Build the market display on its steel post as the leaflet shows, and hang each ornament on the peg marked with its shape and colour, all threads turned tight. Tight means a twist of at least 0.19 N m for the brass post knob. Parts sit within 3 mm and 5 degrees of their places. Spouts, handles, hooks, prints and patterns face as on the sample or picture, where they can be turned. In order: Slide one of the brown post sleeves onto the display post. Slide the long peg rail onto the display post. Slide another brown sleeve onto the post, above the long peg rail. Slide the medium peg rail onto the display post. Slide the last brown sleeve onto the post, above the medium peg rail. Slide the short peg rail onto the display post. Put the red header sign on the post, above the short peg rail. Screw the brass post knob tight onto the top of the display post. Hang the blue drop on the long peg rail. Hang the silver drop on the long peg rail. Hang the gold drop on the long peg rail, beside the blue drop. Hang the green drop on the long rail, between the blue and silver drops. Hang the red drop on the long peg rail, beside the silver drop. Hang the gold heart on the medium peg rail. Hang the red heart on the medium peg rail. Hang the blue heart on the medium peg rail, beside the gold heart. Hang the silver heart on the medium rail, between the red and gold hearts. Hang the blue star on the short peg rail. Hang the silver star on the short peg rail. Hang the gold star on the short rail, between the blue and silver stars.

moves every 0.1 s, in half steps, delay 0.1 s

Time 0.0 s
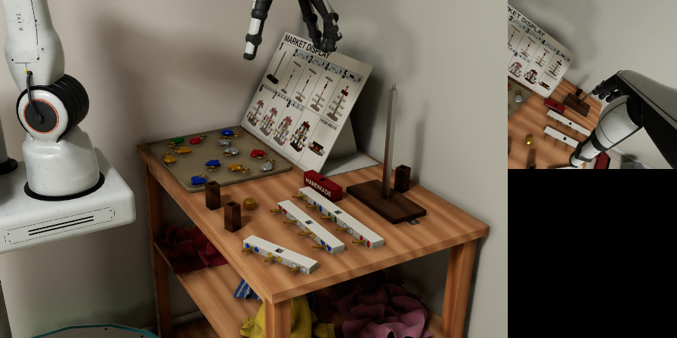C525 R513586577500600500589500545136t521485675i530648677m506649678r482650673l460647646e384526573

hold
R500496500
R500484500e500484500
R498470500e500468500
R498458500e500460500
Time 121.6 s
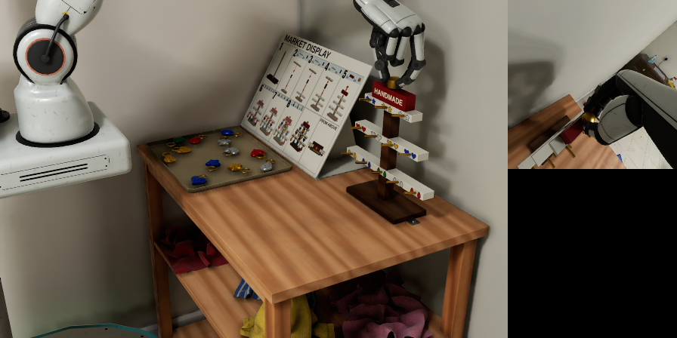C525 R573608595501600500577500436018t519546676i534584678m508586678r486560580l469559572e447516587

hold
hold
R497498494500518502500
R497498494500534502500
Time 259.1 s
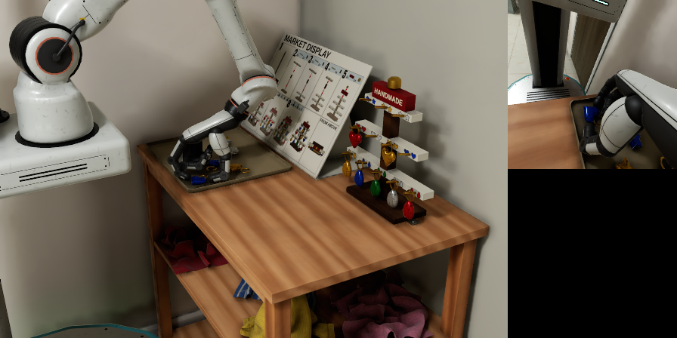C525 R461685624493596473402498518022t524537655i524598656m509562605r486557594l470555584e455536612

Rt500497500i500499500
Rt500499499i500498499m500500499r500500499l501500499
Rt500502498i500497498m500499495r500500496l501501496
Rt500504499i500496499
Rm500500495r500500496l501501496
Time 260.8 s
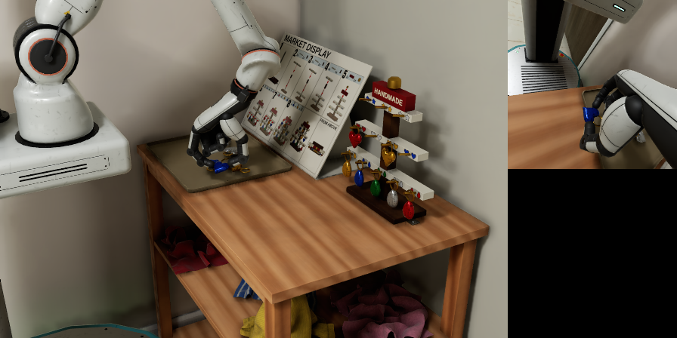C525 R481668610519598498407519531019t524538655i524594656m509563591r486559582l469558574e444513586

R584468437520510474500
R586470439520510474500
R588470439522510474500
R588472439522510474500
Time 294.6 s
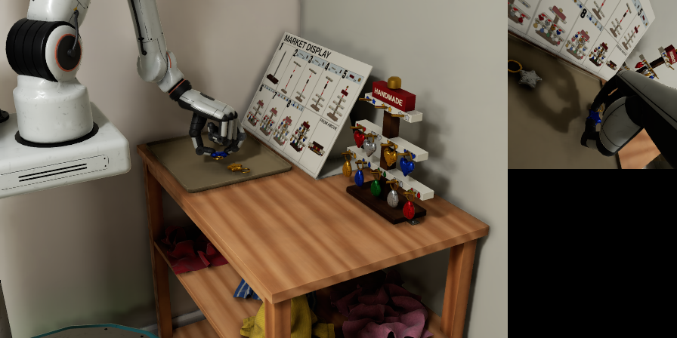C525 R478675647514596476599486501009t524543654i526586657m509562592r486558582l469559574e420520626

R572466474471476469500
R573468472471474469500
R573468470471472469500
R569470468471472469500
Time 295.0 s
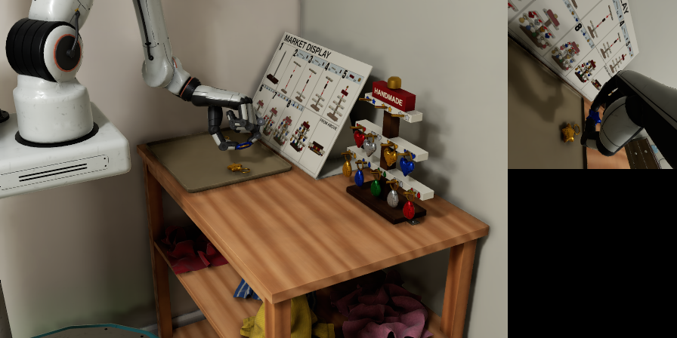C525 R495667641539583461592468524009t525544654i526586657m509563591r486560582l469559574e426523627

R569470466469470469500
R567472464468468471500
R566472461470468473500
R564472457470466471500
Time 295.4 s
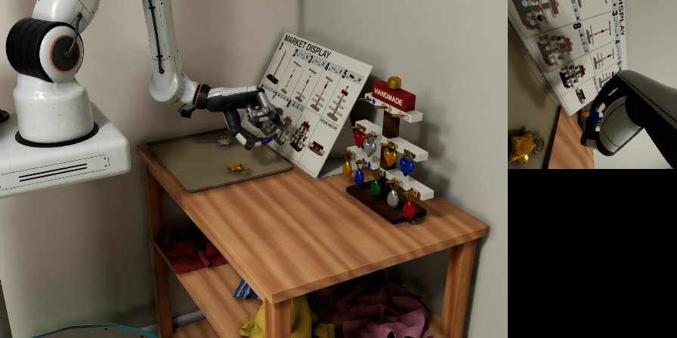C525 R511660634564563456575460552009t525544654i526586657m509563591r486560582l469559574e436528625

R560472455472464472500
R558474457474464474500
R556472453472464476500
R554470452474462476500
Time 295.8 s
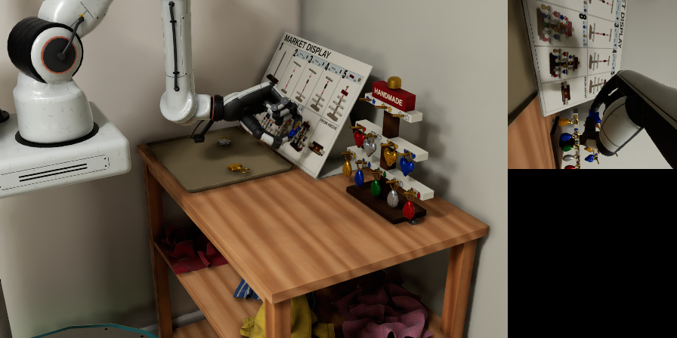C525 R524653626582543463554461575009t525544654i526586657m509563591r486560582l469559574e448531617

R548470452476462474500
R544472450478462476500
R542472451480462476500
R538470451482462476500
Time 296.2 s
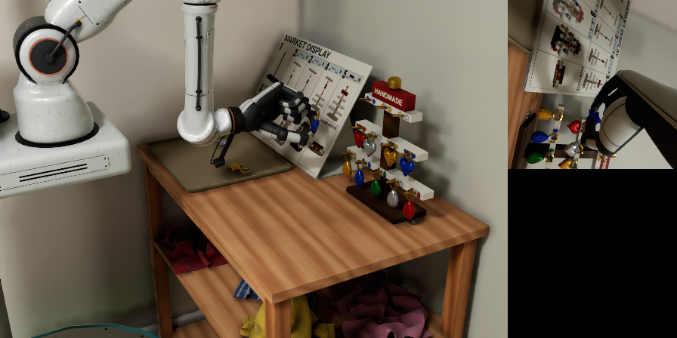C525 R536646618596521482524470592009t525544654i526586657m509563591r486560582l469559574e462534595

R534470453482460478500
R534470451482460478500
R534468451482458476500
R532468455484456477500
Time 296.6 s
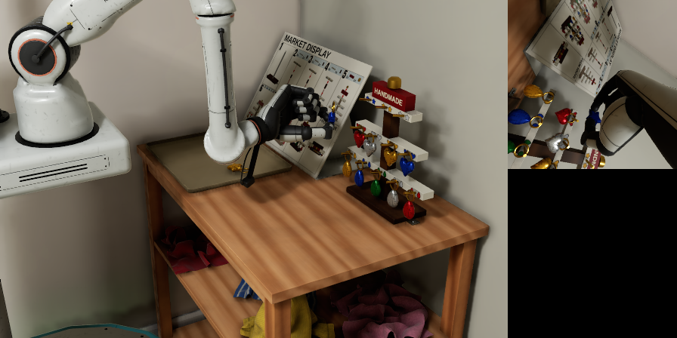C525 R545637608599500512488484598009t525544654i526586657m509563591r486560582l469559574e467536566

R532472459486458479500
R531478469489464483500
R532486483491474487500
R530494497495486494500
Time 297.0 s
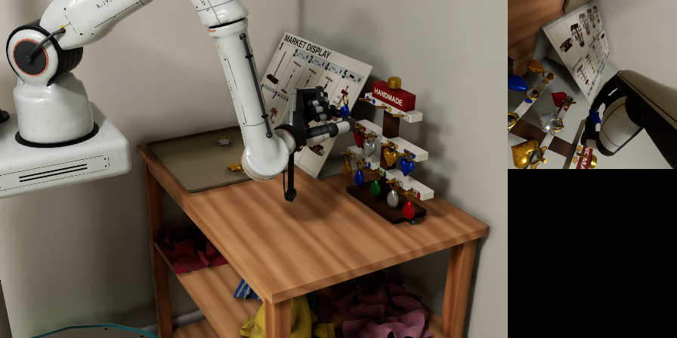C525 R551631602591487541459498591009t525544654i526586657m509563591r486560582l469559574e468540555

R518498504498494498500
R506498503
hold
hold
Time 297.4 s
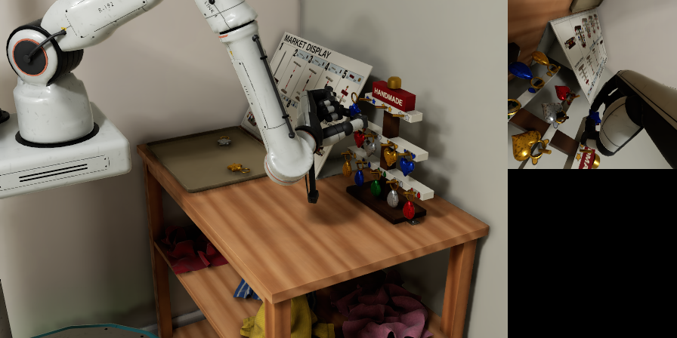C525 R555631603588486545455500589009t525544654i526586657m509563591r486560582l469559574e469542554

hold
hold
hold
R496498502
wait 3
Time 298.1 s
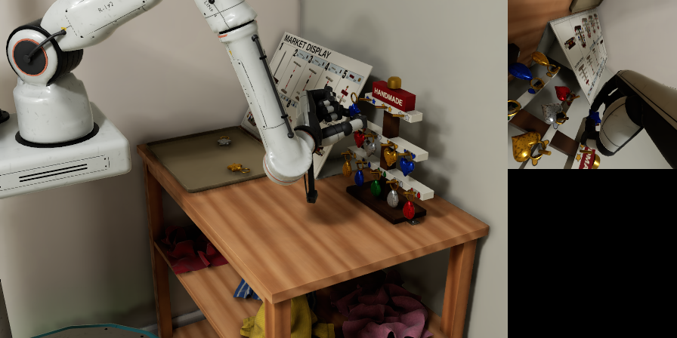C525 R555631603588487545455500589009t525544654i526586657m509563591r486560582l469559574e468541555

R502498502498498504500
R504500502495498508500
R504500504493498509500
R505500506493498509500
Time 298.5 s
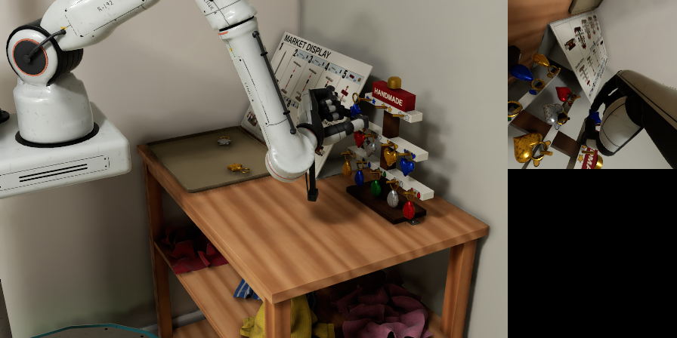C525 R555632603588491546454500589009t525544654i526586657m509563591r486560582l469559574e468541555

R515502509495498508500
R521506512
R519512510
R511516507
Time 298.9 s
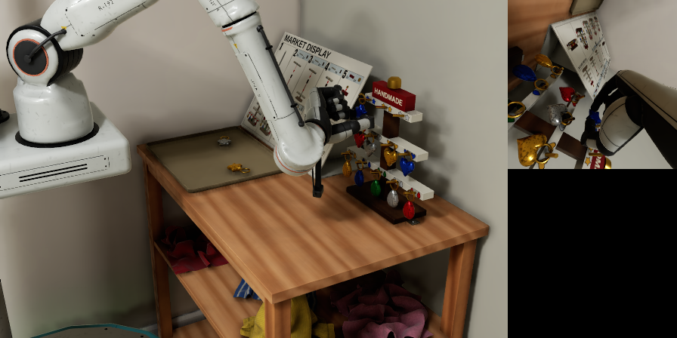C525 R559633606588496547453501588009t525544654i526586657m509563591r486560582l469559574e468540556

R504510502
hold
hold
hold
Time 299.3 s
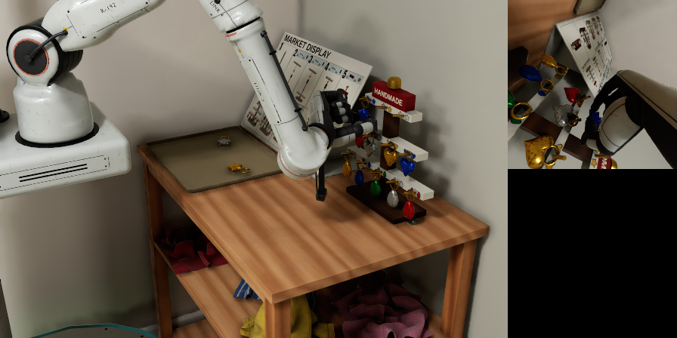C525 R561635606588496547453501588009t524544654i525586657m509563591r486560582l469559574e470543557

hold
Rt501502499
Rt500501500i500499500
Rt500499500i500501500
Rt500499500i500502500
R498498500t500498500i500502500
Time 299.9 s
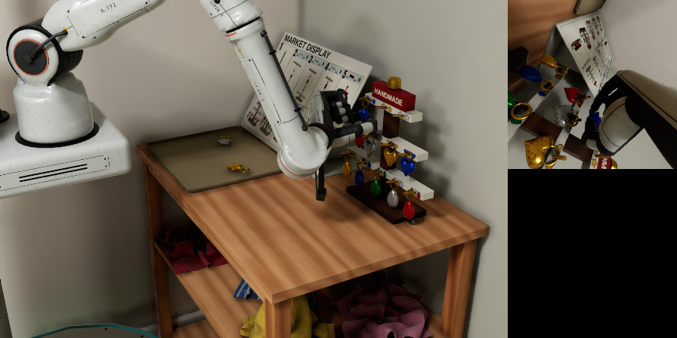C525 R561636606588496547453501588011t524543655i525587657m509563591r486560582l469559574e470543557

Rt500497500i500503500
Rt500494500i499507500m500499502r500499502l500499502
Rt500494500i499508499m500499507r500500504l501497504
Rt500497500m500500509r500499506l500499504
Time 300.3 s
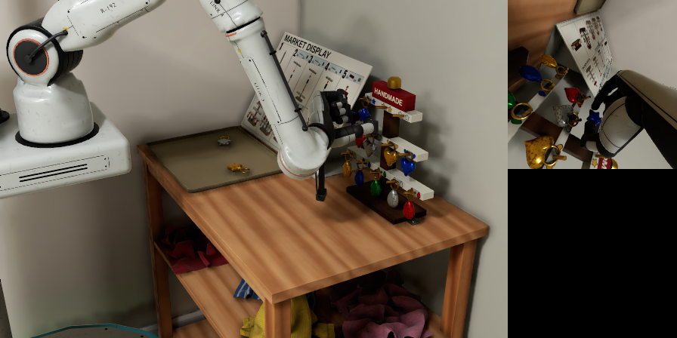C525 R561636606588496547453501588019t524537655i525593657m509562594r486559584l469558576e470543557

Rm500500509r500499505l500499502
Rm500500507r500500505l500500502
Rr500500503l501500502
Rm499500503r500500503l501500502
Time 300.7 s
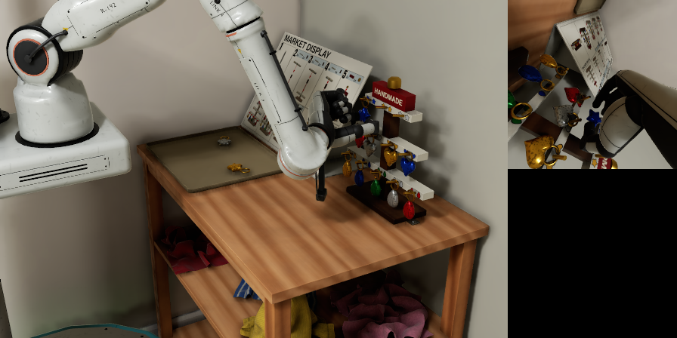C525 R561636606588496547453501588021t524537655i524596656m509562603r486559589l469557579e470543557

Rr500500503l500500502
R496498500r500499502l500500502
R486498495r500499502l500500502
R477498490l501500502
R473498490496496502500r500499501
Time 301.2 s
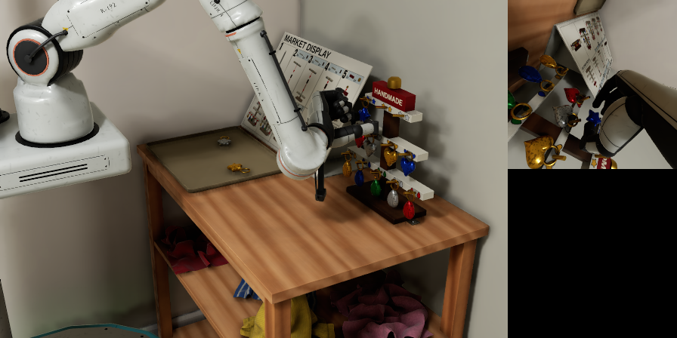C525 R559635605588496547453501588021t524537655i524596656m508562605r486558593l469557582e469542556

R471498491492492505500l501499501
R462500501485486509500l500499501
R448502516479482512500
R437506533473478516500
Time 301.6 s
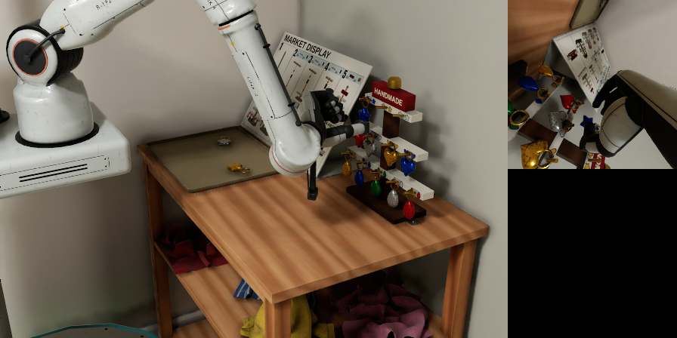C525 R553636605585502552448505585021t524537655i524596656m508562605r486557594l470556584e466538555

R427510550470474520500
R425514560470474520500
R424516566470474518500
R426518572472476518500
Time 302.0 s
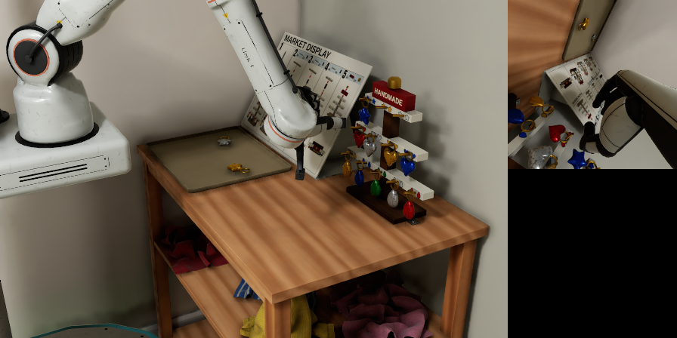C525 R535641617571527565431515571021t524537655i524596656m508562605r486557594l469556584e458525563

R427520576472476518500
R427522576472476518500
R429524576473478516500
R431524578473478516500
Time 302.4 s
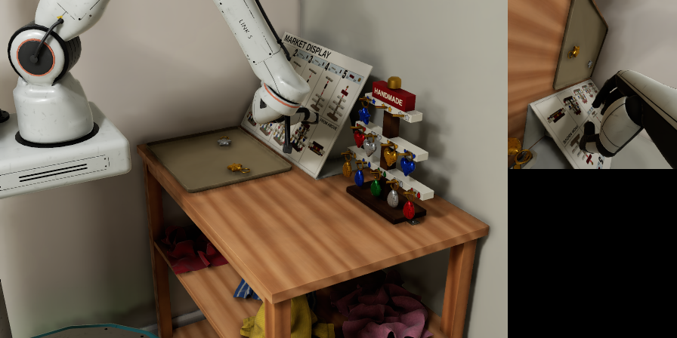C525 R519647633555548568418519554021t524537655i524596656m508562605r486557594l469556584e453519575

R431526582473478516500
R433526581475480516500
R433528579475480516500
R433532581475480516500
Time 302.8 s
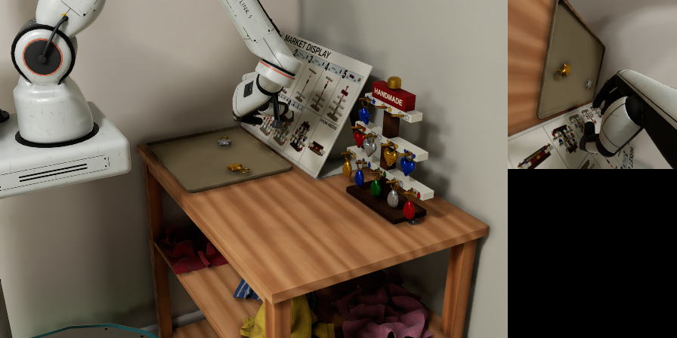C525 R503654651539567563409518536021t524537655i524596656m508562605r486557594l469556584e450518589

R433534581475482516500
R435534579473482516500
R435536581472482518500
R439538579472482520500
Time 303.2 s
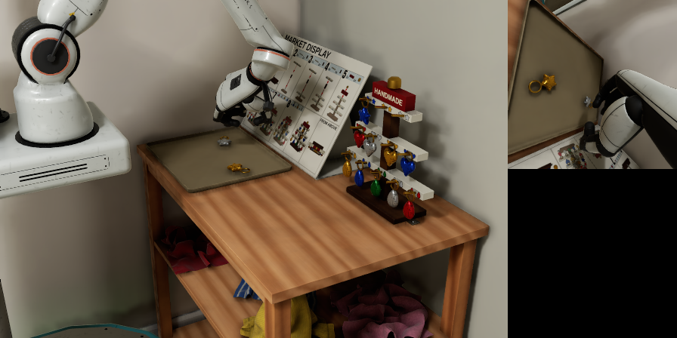C525 R488663668521583551403513520021t524537655i524596656m508562605r486557594l469556584e449524605

R444540571472482518500
R455538558475484516500
R466534545479486514500
R481524529485488513500
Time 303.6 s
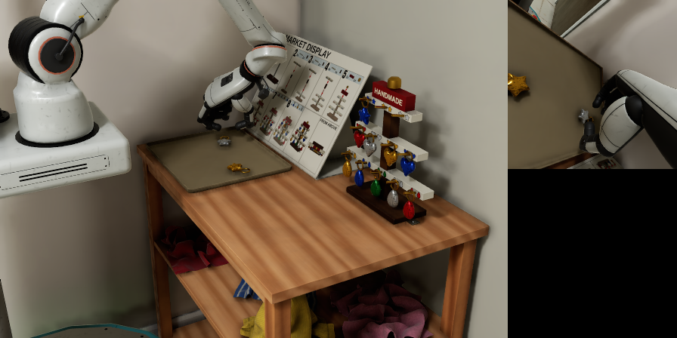C525 R477672681506593536400504506021t524537655i524596656m508562605r486557594l469556584e450534617

R491516513491492509500
R498506504
R498500500500500500500
hold
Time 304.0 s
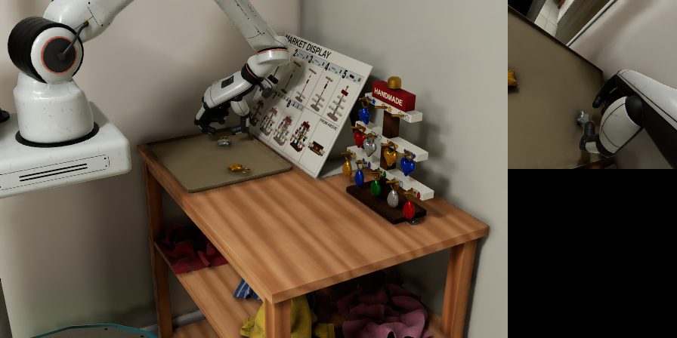C525 R474676685498596527400498500021t524537655i524596656m508562605r486557594l469556584e452543624

hold
hold
hold
R500498496
hold
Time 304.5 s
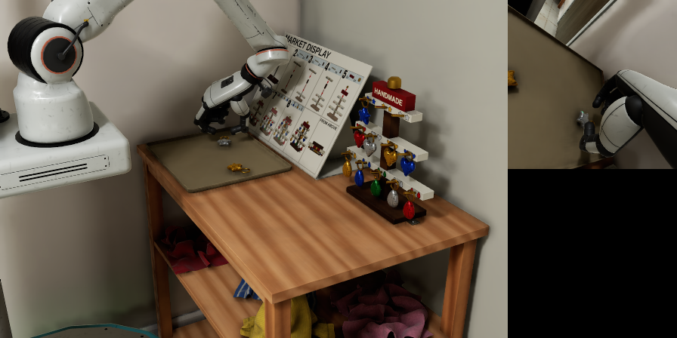C525 R474676685498596527400498500021t524537655i524596656m508562605r486557594l469556584e452542623

R500498496
hold
R500498498
hold
R500504498500498500500
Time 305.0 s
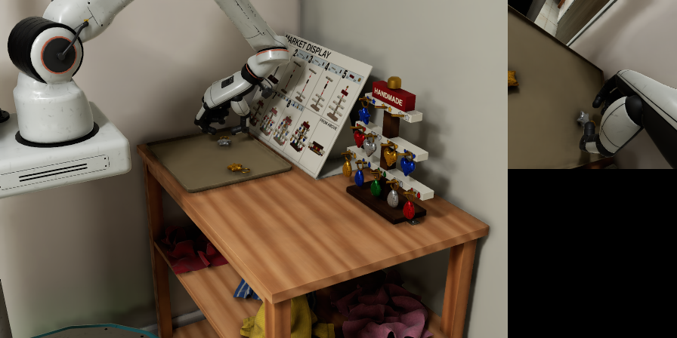C525 R474676685498596527400498500021t524537655i524596656m508562605r486557594l469556584e452542623

R502514498500496500500
R502522500
R500526500
R498524500
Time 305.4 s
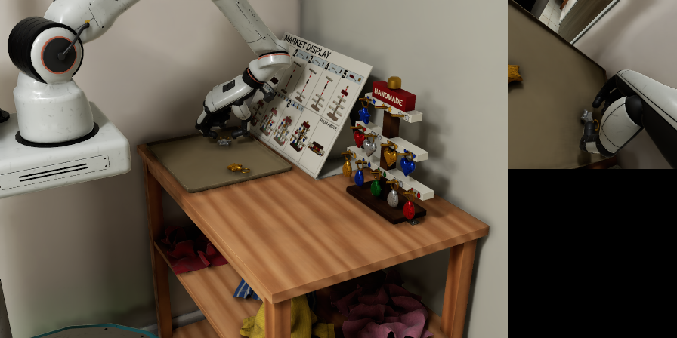C525 R475680685497596527400498498021t524537655i524596656m508562605r486557594l469556584e453545624

R498522500
R500516500
hold
R500498498
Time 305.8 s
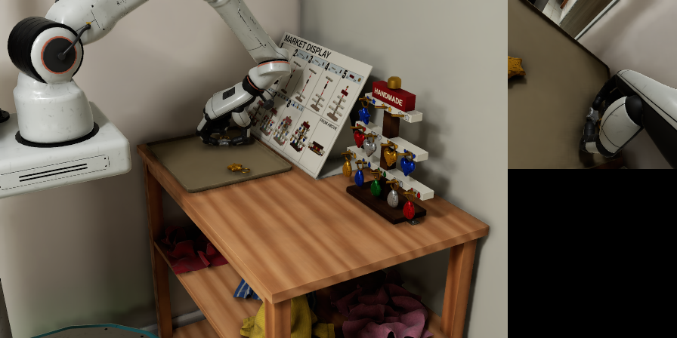C525 R475685685497596527400498498021t524537655i524596656m508562605r486557594l469556584e454549626

hold
hold
Rt500505500i500495500
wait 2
Rt500502500i500495500
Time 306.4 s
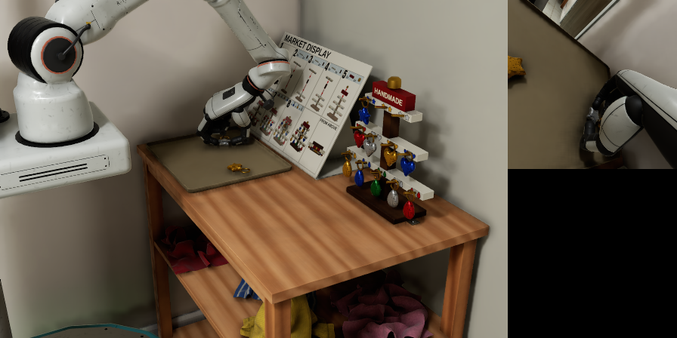C525 R475685685497596527400498498015t524541655i524593656m508562605r486557594l469556584e454549626

Ri500495500
Rt500501500
Rt500503500i501495500
Ri501495500
